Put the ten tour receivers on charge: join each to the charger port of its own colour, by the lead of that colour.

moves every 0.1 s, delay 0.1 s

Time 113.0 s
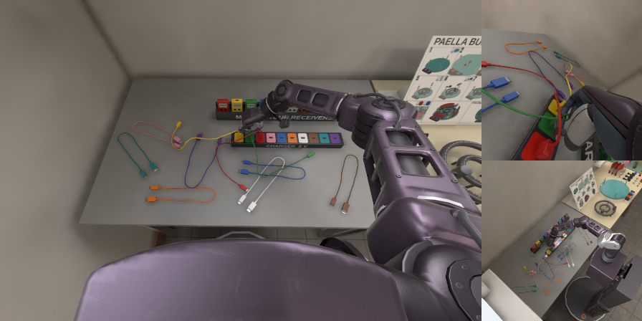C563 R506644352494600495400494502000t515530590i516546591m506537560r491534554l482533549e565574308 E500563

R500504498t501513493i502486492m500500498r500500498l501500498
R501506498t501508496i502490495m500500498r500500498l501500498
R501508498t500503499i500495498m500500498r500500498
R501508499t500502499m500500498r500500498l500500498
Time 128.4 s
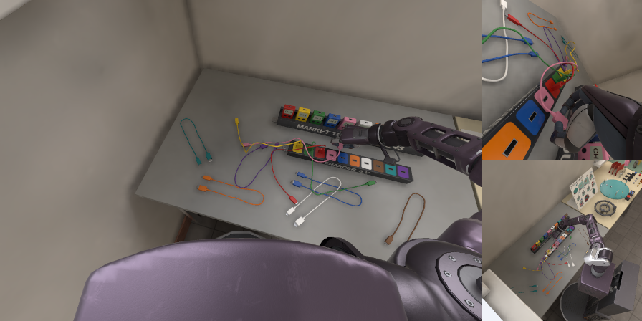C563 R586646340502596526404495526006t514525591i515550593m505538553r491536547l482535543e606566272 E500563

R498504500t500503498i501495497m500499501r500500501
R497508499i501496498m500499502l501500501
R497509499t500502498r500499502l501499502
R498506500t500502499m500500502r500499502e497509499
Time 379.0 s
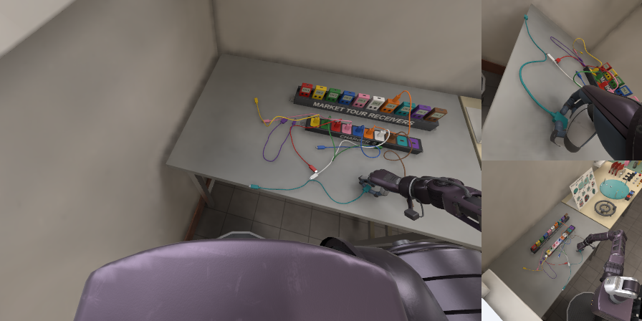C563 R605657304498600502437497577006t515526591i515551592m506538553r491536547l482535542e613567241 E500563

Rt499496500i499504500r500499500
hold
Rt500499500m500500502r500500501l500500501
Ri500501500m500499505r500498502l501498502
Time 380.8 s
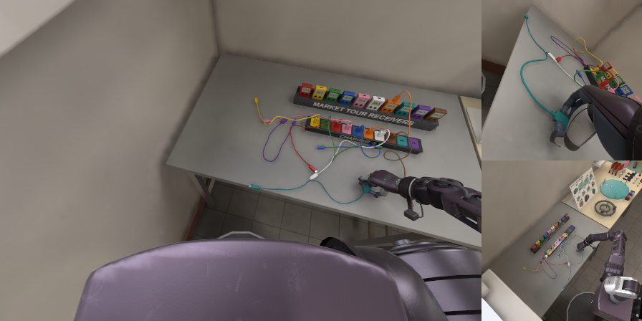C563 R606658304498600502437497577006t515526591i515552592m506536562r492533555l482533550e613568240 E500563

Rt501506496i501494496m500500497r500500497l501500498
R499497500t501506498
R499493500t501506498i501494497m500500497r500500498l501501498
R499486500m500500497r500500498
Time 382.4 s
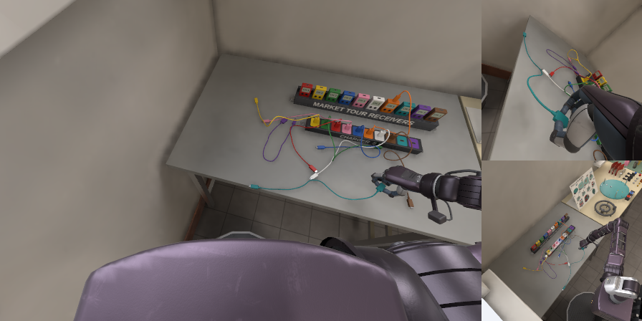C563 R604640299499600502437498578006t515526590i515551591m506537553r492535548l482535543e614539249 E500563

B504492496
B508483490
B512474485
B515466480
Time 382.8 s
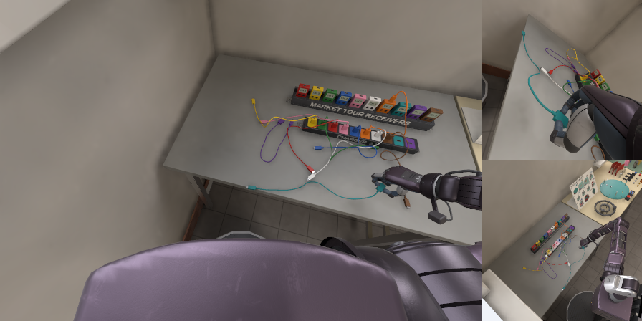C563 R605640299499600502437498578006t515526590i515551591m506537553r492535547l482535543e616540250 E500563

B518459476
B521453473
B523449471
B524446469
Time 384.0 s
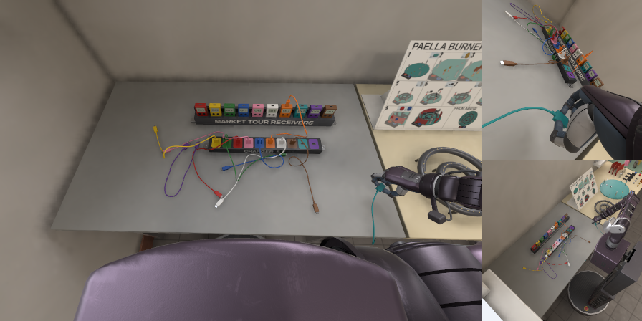C563 R604640299498600502437498578006t515526590i515551591m506537553r492535547l482535543e613539249 E500563

B504491495
hold
hold
hold
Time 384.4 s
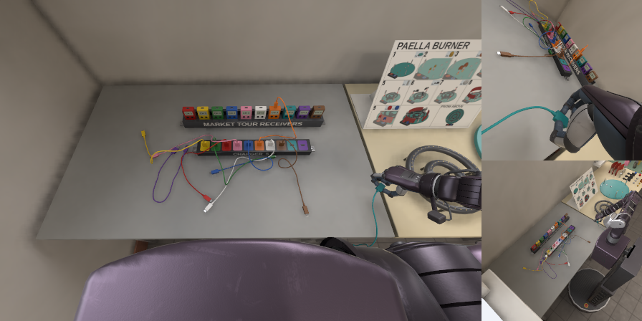C563 R604640299499600502437498578006t515526590i515551591m506537553r492535547l482535543e614539249 E500563

hold
hold
hold
hold
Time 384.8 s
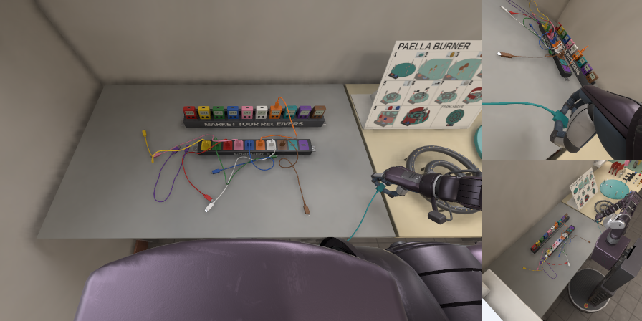C563 R604640299499600502437498578006t515526590i515551591m506537553r492535547l482535543e614539249 E500563

hold
hold
hold
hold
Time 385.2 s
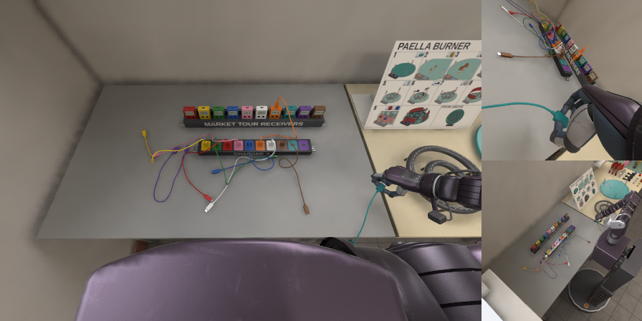C563 R604640299499600502437498578006t515526590i515551591m506537553r492535547l482535543e614539250 E500563

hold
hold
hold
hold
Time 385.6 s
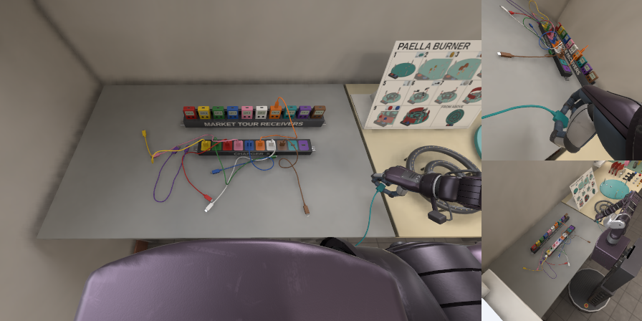C563 R604640299499600502437498578006t515526590i515551591m506537553r492535547l482535543e614539249 E500563

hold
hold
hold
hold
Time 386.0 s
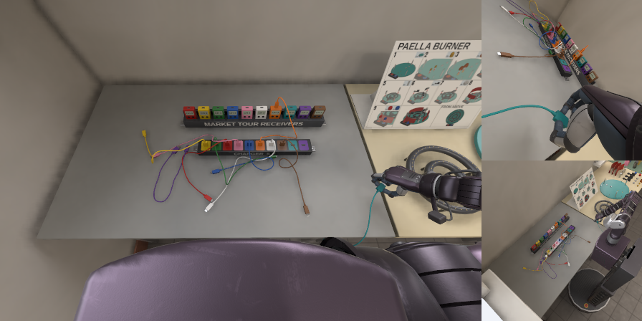C563 R604640299499600502437498578006t515526590i515551591m506537553r492535547l482535543e614539249 E500563

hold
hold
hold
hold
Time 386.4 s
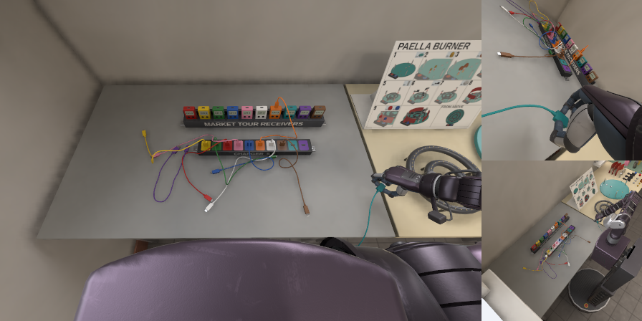C563 R604640299499600502437498578006t515526590i515551591m506537553r492535547l482535543e614539249 E500563

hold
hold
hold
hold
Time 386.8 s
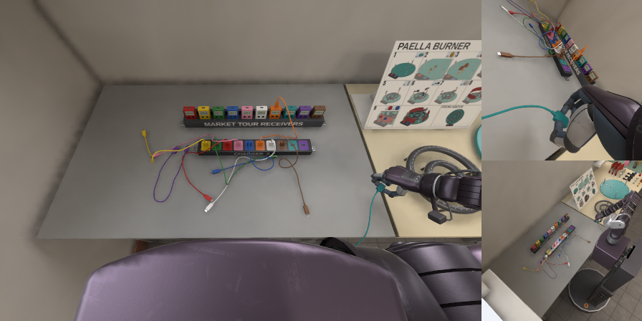C563 R604640299499600502437498578006t515526590i515551591m506537553r492535547l482535543e614539249 E500563

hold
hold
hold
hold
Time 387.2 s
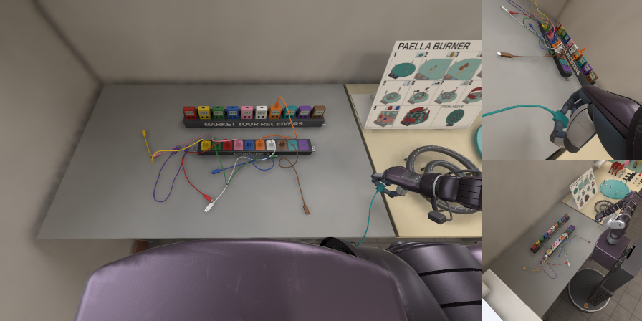C563 R604640299499600502437498578006t515526590i515551591m506537553r492535547l482535543e614539249 E500563

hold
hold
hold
R499497500
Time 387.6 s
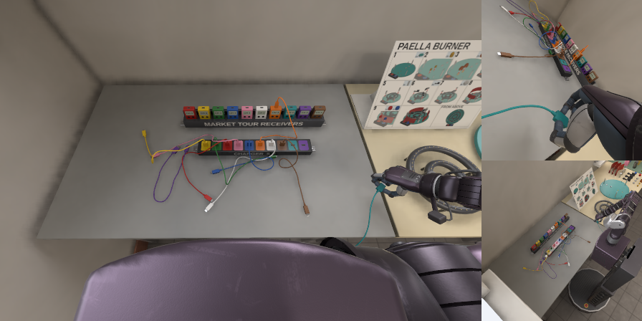C563 R604640299499600502437498578006t515526590i515551591m506537553r492535547l482535543e614539249 E500563

R498487503501497499500t500508497i502491496r499501500
R496474507503493497500t500509497
R494462510504488496500
R494454511505485495500i501491495
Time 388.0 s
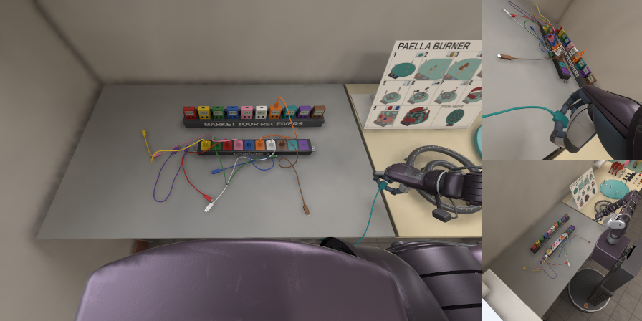C563 R604635300500600504434497575006t515526590i516551592m506537553r491536547l482535543e613535250 E500563

R493452511506482495500
R492451511508481495500
R491452511509480496500
R490453511509479496500
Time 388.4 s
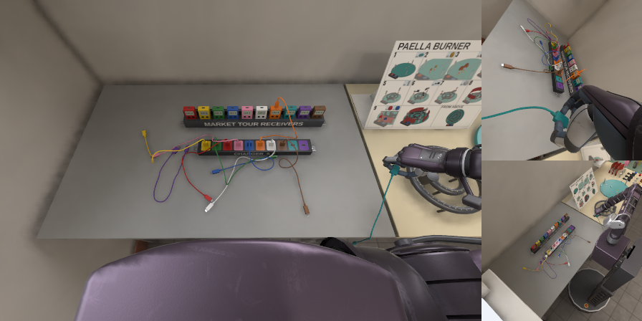C563 R602617305505599513418497558006t515526590i515551592m506537553r491536547l482535543e609520252 E500563

R488453512509479496500
R487453512509479497500
R486453511509479498500
R485454511509480498500
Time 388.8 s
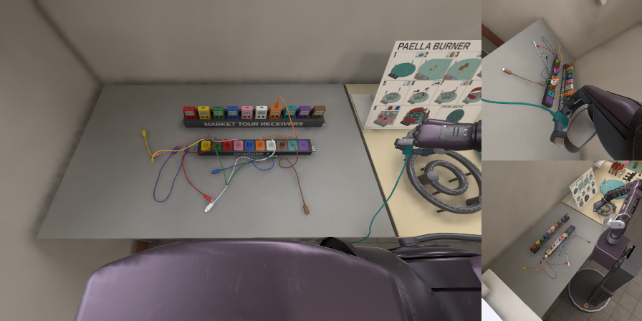C563 R598598310505596527405496532006t515526590i515551592m506537553r491536547l482535543e604508250 E500563

R481456512509482499500
R478458514508484500500
R472463516506487500500
R466470518504491500500e488487508
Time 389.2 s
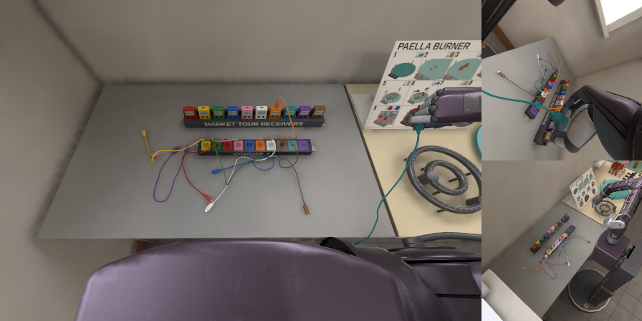C563 R591580315498592539400496506006t515526590i515551592m506537553r491536547l482535543e599501248 E500563

R460479520e487487513
R457488521501498501500e492493514
R455496521e497500515
R455501520
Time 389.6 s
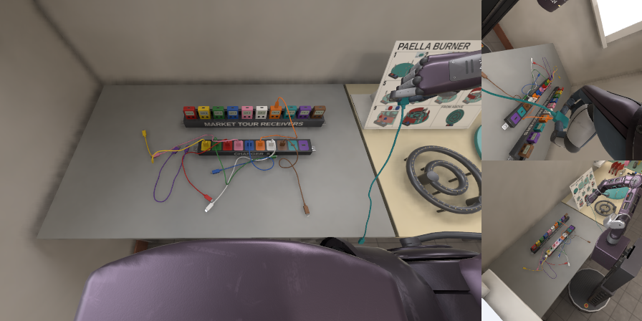C563 R576571323495591542400496498006t515526590i515551592m506537553r491536547l482535543e595496253 E500563

R455504519e496503521
R454505519e495504523
R454505520e492503526
R456505519e491503527
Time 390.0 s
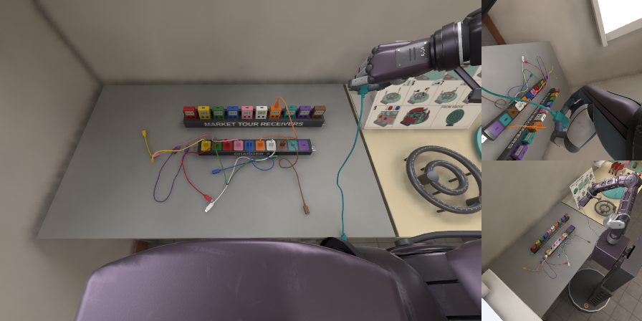C563 R556572332495591542400496497006t515526590i515551592m506537553r491536547l482535543e591496264 E500563

R464504515e495505521
R476503510
R488501505
hold
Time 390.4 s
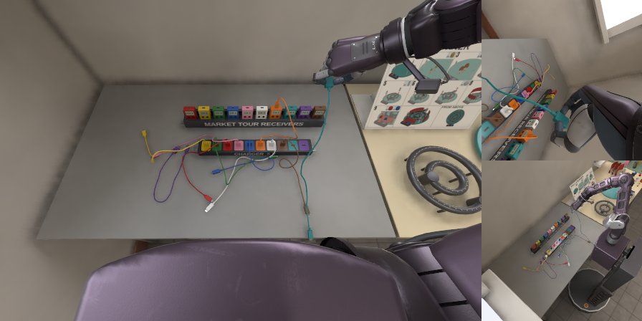C563 R545574337495591542400495497006t515526590i515551592m506537553r491536547l482535543e589497270 E500563

hold
hold
hold
hold
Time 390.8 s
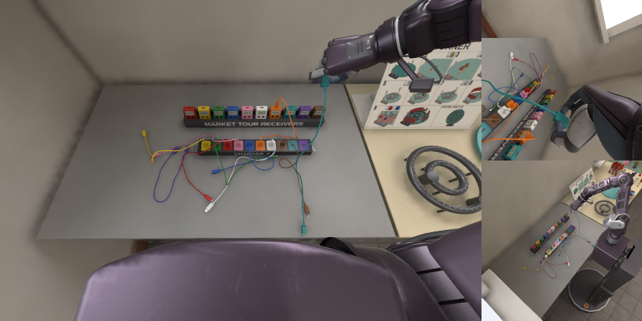C563 R544574337494591542400495497006t515526590i515551592m506537553r491536547l482535543e589498271 E500563

hold
hold
hold
hold
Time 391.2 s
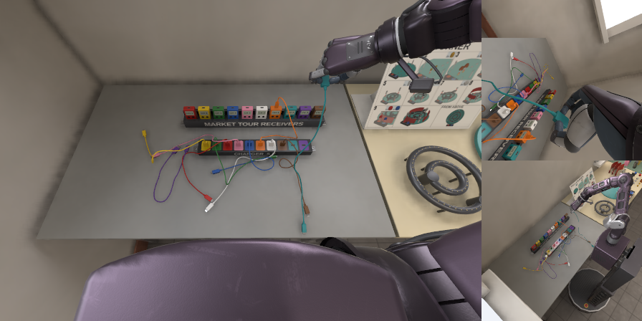C563 R544574337494591542400495497006t515526590i515551592m506537553r491536547l482535543e589498271 E500563

hold
hold
hold
hold
hold
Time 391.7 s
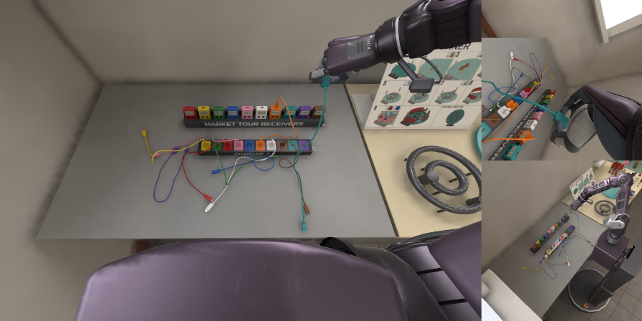C563 R544574337494591542400495497006t515526590i515551592m506537553r491536547l482535543e589498271 E500563

hold
R509498493
R520496486
R530493479
R535493475
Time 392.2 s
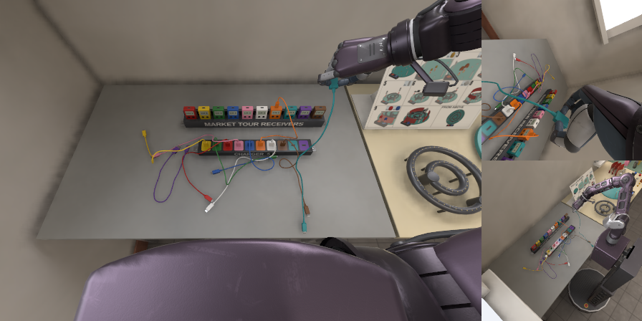C563 R549573334494591542400495497006t515526590i515551592m506537553r491536547l482535543e591498267 E500563

R537493474
R537493475
R537493476
R538492476
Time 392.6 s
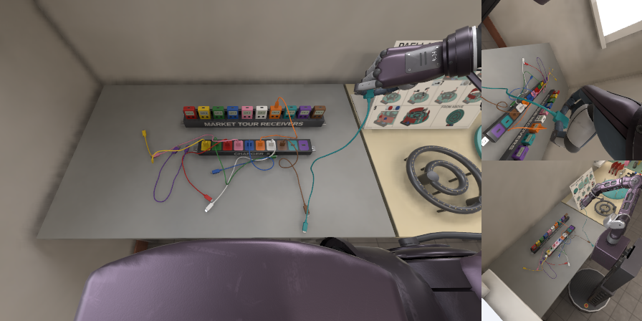C563 R564570324494590542400495497006t515526590i515551592m506537553r491536547l482535543e596498254 E500563

R540491478
R541489481
R542486488
R541484494
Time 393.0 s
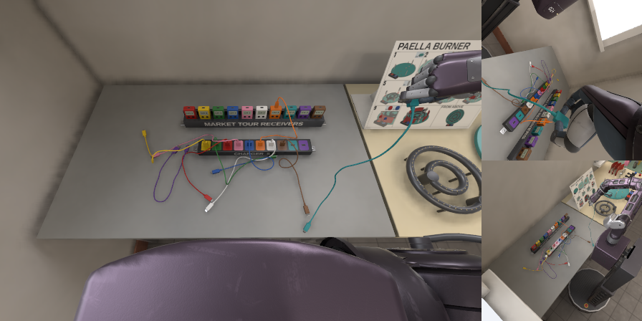C563 R580567316494590542400494497006t515526590i515551592m506537553r491536547l482535543e599500242 E500563

R540481502
R539479508
R537478514
R533479517
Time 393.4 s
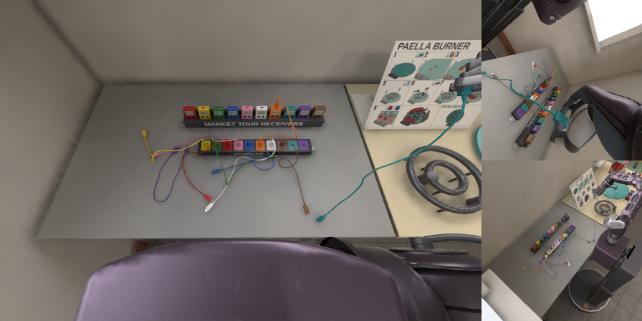C563 R596559317494590542400495497006t515526590i515551592m506537553r491536547l482535543e600502242 E500563

R525483515
R516488511
R508493506
hold
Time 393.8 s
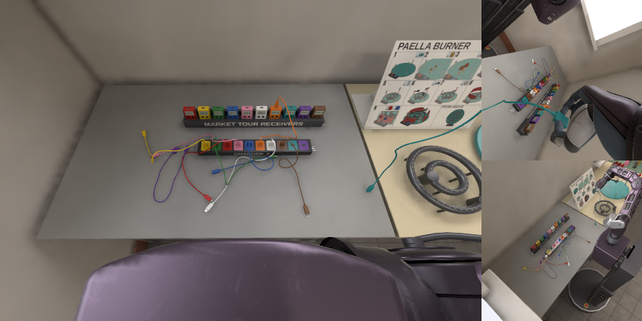C563 R606553322494591542400495497006t515526590i515551592m506537553r491536547l482535543e601504249 E500563

R499499500
hold
hold
hold
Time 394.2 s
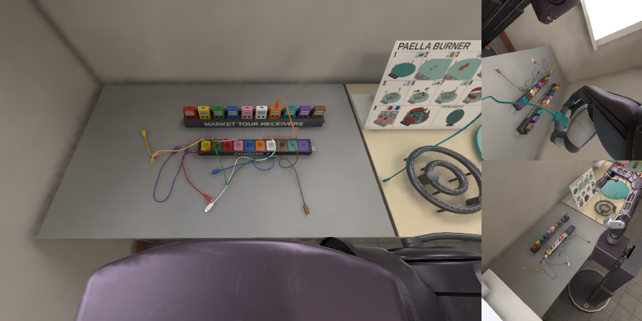C563 R606553323494591542400495497006t515526590i515551592m506537553r491536547l482535543e601504250 E500563

hold
hold
hold
hold
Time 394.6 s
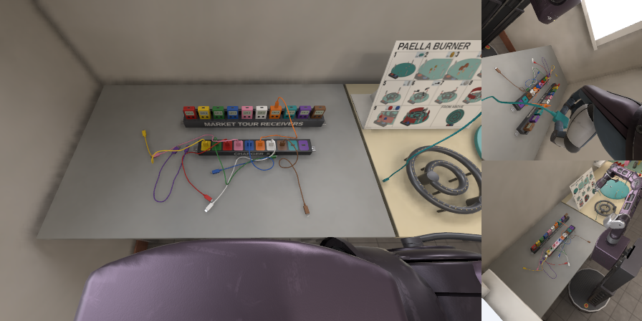C563 R606553323494591542400495497006t515526590i515551592m506537553r491536547l482535543e601504250 E500563

hold
hold
hold
hold
hold
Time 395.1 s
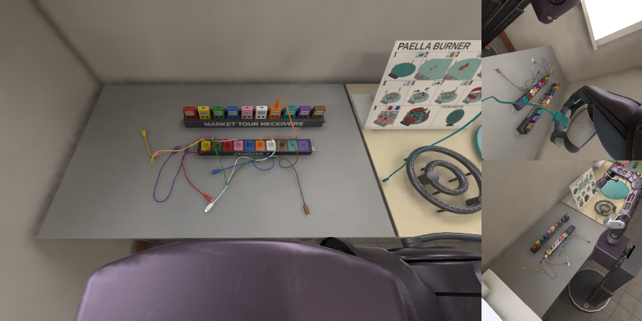C563 R606553323494591542400495497006t515526590i515551592m506537553r491536547l482535543e601504250 E500563

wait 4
Re506508496
Rt502509496e512517492
Re514522491
R490499500
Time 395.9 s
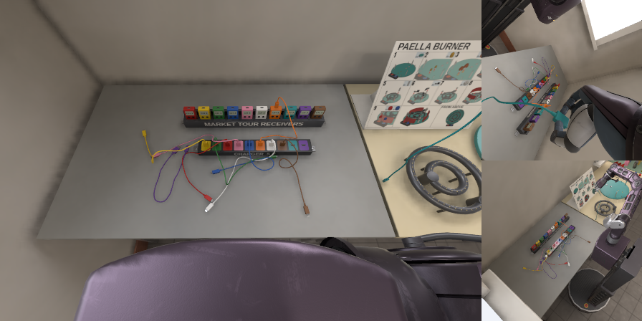C563 R606553322495591542400495497006t515526590i515551592m506537553r491536547l482535543e604507248 E500563

R475499501e502503491
R459498502e497493490
R448497502
R445498502e494489494
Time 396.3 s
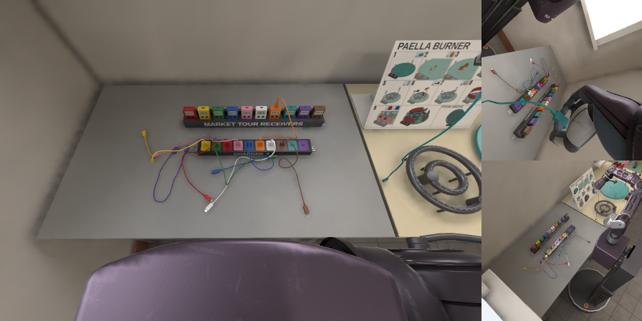C563 R598553323495591542400495497006t516526590i515551591m506537553r491536547l482535543e605509245 E500563

R444498502e493490497
R445503499e493491497
R447511494
R458522485
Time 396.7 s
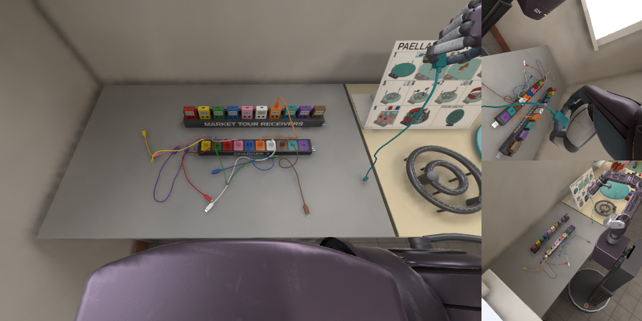C563 R577552324495591542400496498006t516525590i515551591m506537553r491536547l482535543e602504244 E500563

R474533477
R489542472
R499546471
R503549474500500500500
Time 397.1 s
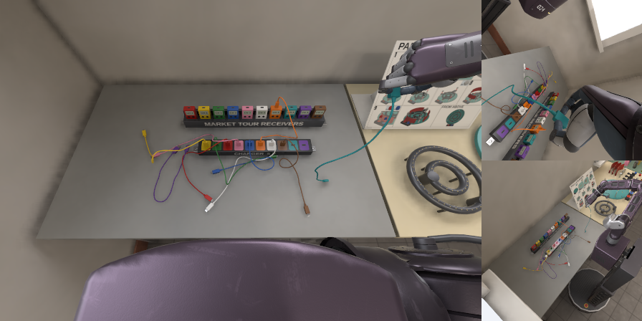C563 R565564316495591542400495498006t516525590i515551591m506537553r491536547l482535543e603505239 E500563

R503550479
R502552483
R502553488
R502554491
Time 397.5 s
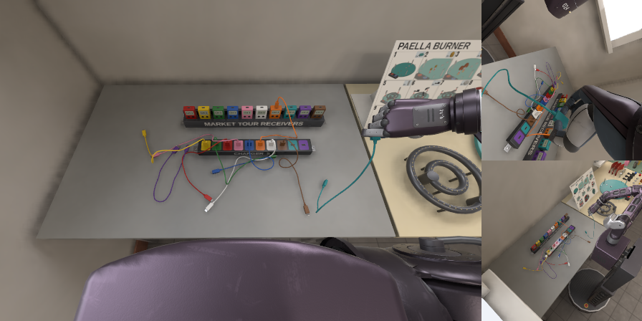C563 R567584307494590543400495498006t516525590i515551591m506537553r491536547l482535543e607513236 E500563

R502554494
R500554499
R497553506498500499500
R491548516497499500500t499510496i502491496e510556521
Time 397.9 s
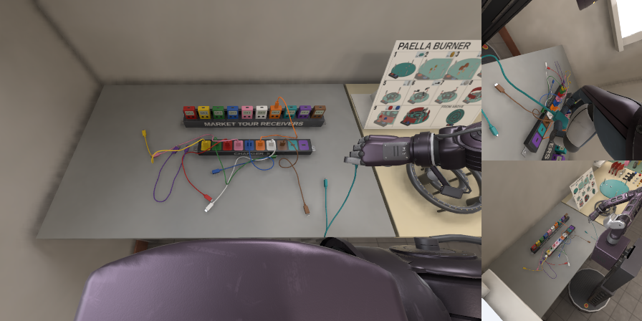C563 R567609305494591542400495497006t516525590i515551591m506537553r491536547l482535543e613530244 E500563

R485541526496499500500
R484536534496501500500e498605501
R486532539495503498500e485604508
R481528545495501498500
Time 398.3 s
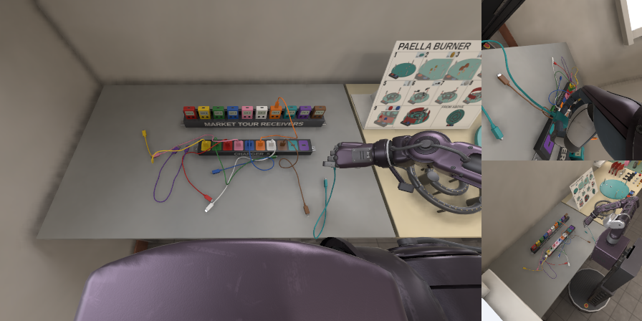C563 R564624313493593537400494497006t515526590i516551592m506537553r491536547l482535543e615556245 E500563

R480527547494500499500
R482525548495500500500
R486523549495500500500
R490521548496500499500
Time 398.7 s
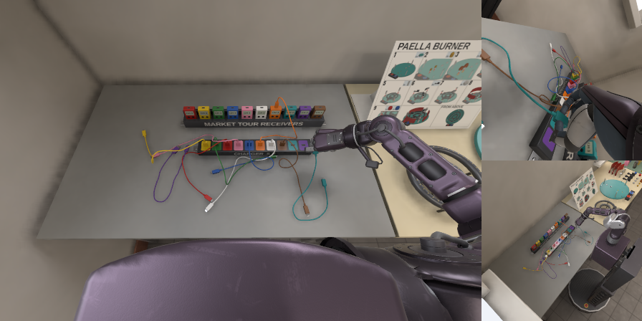C563 R557635331494595530400494498006t514526590i516551592m506537553r491536547l482535543e603585259 E500563

R493519549
R496518541499500499500
R498516527
R500512513
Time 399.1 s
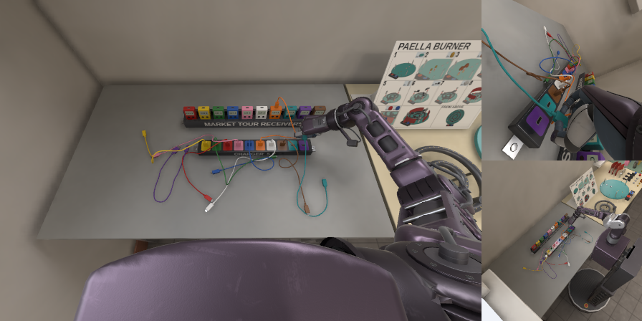C563 R554644350494597525400495498006t514526590i516551592m506537553r491536547l482535543e587592279 E500563

R500505504
hold
hold
hold
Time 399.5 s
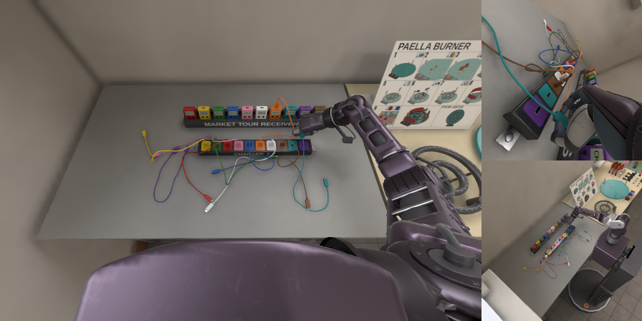C563 R554647353495597525400495498006t514526590i516551592m506537553r491536547l482535543e586593281 E500563

hold
hold
R500504499
R500508499t501507497i501492496
R499509499t501506498i500493497
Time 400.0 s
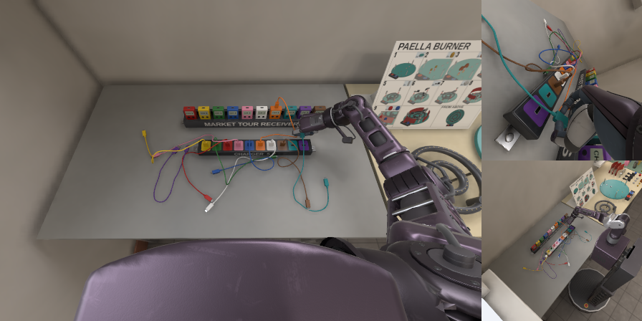C563 R555648353495597526400495499006t514526590i516551592m506537553r491536547l482535543e586593280 E500563

R499506500
R499505501t500505498i500494497
R499505502
R499506501m500500501
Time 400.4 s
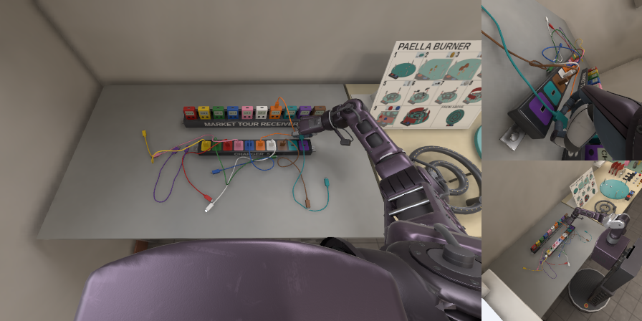C563 R554650353495597526400495498006t515526591i515551592m506537553r491536547l482535543e585594281 E500563

R499506500i501495498r500500501l500500501
R499506499t501504499
R499505498m500500501
R499503497r500499501
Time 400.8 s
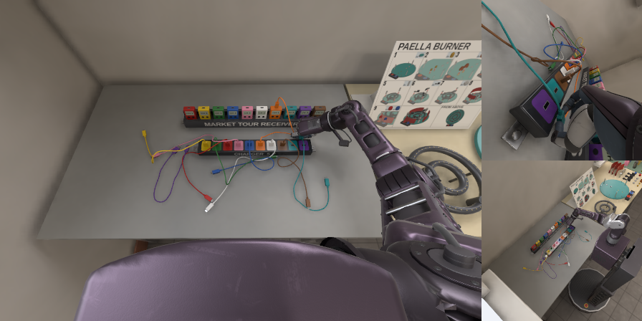C563 R554652353495597526400495498006t514526590i515551592m506537554r491536548l481535543e583595282 E500563

hold
R500501497m500500501l501500501
hold
hold
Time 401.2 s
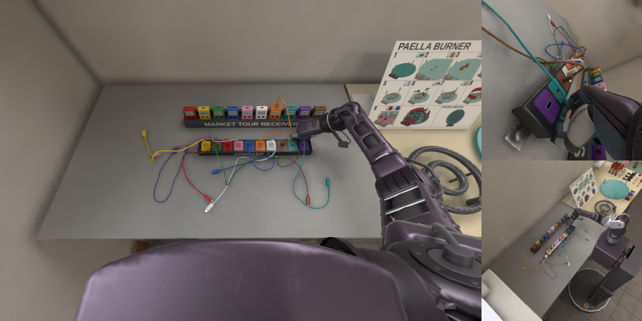C563 R554653353495597526400495498006t514525591i515551592m506537555r491535549l482535544e583595281 E500563

hold
hold
R499489500
R499478500497500500500t501507497i501493497
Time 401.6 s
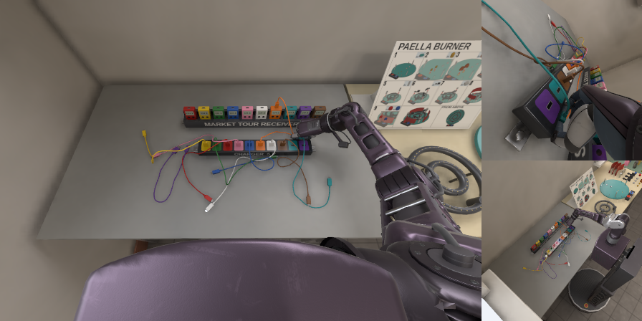C563 R555653353495597526400495499006t514525591i515551592m506537555r491535549l482535545e583595281 E500563

R499472492489500500500t502510496i502491495m500500499e510483507
R499476482480500500500t501510496r500501499l500500499e510478511
R500485472473500500500m500500498e509477512
R500494465470500500500r500501498e506480512
